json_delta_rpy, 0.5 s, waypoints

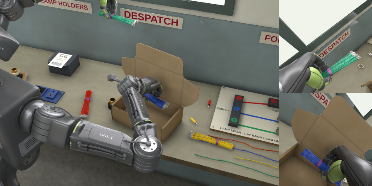R 503 -299 137, 28 -1 -96, 96 -2 28, 21, tips 15 27 124, 20 63 125, 4 63 125, -13 63 122, -28 61 110. L 634 -13 369, -1 -21 -98, -100 2 0, 19, tips 16 -29 124, 21 -64 125, 4 -62 125, -13 -60 121, -28 -60 109. Base. Camera -464 -907 1114, 63 43 -64, 56 -83 0

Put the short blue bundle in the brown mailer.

{"right": {"position": {"x": 10.3, "y": 1.2, "z": -74.4}, "grip": 0.06, "thumb": {"thumb_x": -0.7, "thumb_y": 20.3, "thumb_z": -6.1}, "index": {"index_x": -0.2, "index_y": -11.2, "index_z": -2.9}, "middle": {"middle_x": 0.3, "middle_y": -5.3, "middle_z": -2.0}, "ring": {"ring_x": 0.4, "ring_y": -4.3, "ring_z": -1.5}, "little": {"little_x": 0.2, "little_y": 0.6, "little_z": 0.0}}, "left": {"position": {"x": -0.1, "y": 0.0, "z": 0.2}, "grip": 0.04, "thumb": {"thumb_x": -0.5, "thumb_y": -19.0, "thumb_z": -6.0}, "index": {"index_x": -0.3, "index_y": 10.0, "index_z": -3.1}, "middle": {"middle_x": 0.2, "middle_y": 6.5, "middle_z": -2.6}, "ring": {"ring_x": 0.1, "ring_y": 1.6, "ring_z": -0.5}, "little": {"little_x": 0.0, "little_y": -0.1, "little_z": 0.0}}}
